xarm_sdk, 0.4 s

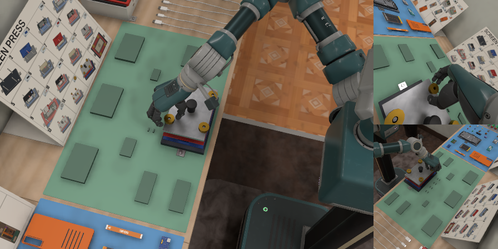R 525 -41 86, 0 0 -100, 85 52 0, 37, tips 15 21 124, 24 73 126, 6 73 126, -10 41 66, -21 39 59. Base. Camera 351 498 1051, 11 -48 -87, -97 -26 2
arm.set_servo_cartesian([525.0, -41.4, 85.8, -179.7, 0.0, 121.7])
arm.set_gripper_position(332)
arm.move_thumb(15.2, 20.5, 124.4)
arm.move_index(24.1, 73.1, 125.5)
arm.move_middle(6.1, 72.9, 125.5)
arm.move_ring(-9.7, 40.5, 66.2)
arm.move_little(-21.0, 39.4, 59.4)
base.move(0.0, 0.0, 0.0)

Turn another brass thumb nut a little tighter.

arm.set_servo_cartesian([525.8, -41.0, 86.2, -179.7, -0.1, 120.5])
arm.set_gripper_position(150)
arm.move_thumb(15.7, 32.5, 123.4)
arm.move_index(24.1, 64.6, 125.5)
arm.move_middle(6.1, 64.0, 124.5)
arm.move_ring(-9.8, 40.6, 65.6)
arm.move_little(-20.8, 39.5, 59.4)
base.move(0.0, -0.2, 0.0)
